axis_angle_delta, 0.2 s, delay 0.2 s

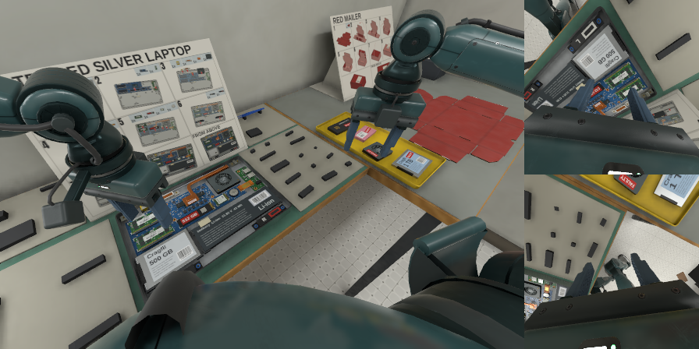R 369 -368 113, 0 1 -100, -58 -82 -1, 67. L 362 93 88, -1 -1 -100, 54 84 -2, 60. Base. Head -20 46. Camera 105 -27 401, 66 -24 -72, -34 -94 0

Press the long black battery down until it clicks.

right position: 0.0 0.0 0.0
left position: 0.1 2.8 0.6; rotation: 0.01 0.01 1.00 38.9
base: 0.0 0.0 0.0
